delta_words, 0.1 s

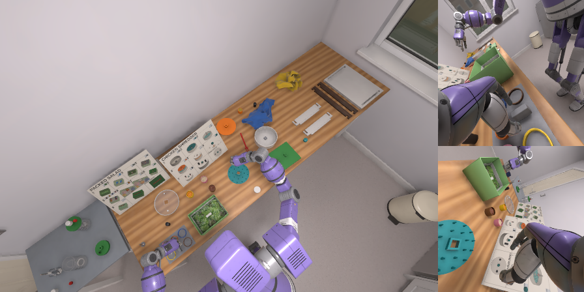R -8 1285 457, -27 81 52, -89 0 -46, 32, tips 16 14 124, 15 79 126, 6 44 74, -10 40 66. L -388 1425 -59, 0 100 0, -80 -1 -61, 25, tips 15 -19 124, 15 -75 126, 6 -43 74, -10 -40 66. Base. Camera 1471, -8 92 39, 100 9 0

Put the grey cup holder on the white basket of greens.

Rt500500500i500500500m500500500r500500500 L down 13 near 1 tipaway 0 close 4t500499500i500502500m500500501r500500501 B500500500
